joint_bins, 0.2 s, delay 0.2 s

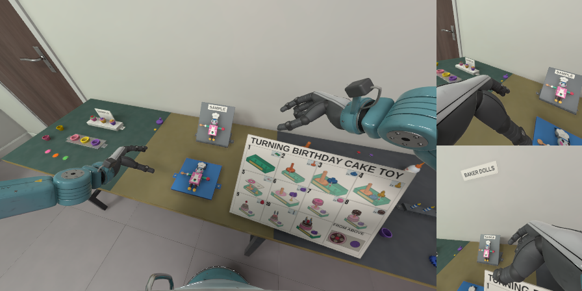R joints 47 62 -31 138 50 -66 101, 469 -171 348, 26 72 -64, 94 -34 0, 41, tips 15 8 124, 15 85 126, 6 43 74. L joints 74 74 -107 120 -12 -33 159, 490 261 142, 38 -66 -64, -87 -50 0, 96, tips 15 12 123, 21 -102 125, 4 -106 126. Torso joints 330. Base. Head 0 48. Camera 139 0 604, 67 0 -74, 0 -100 0

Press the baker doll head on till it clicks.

done
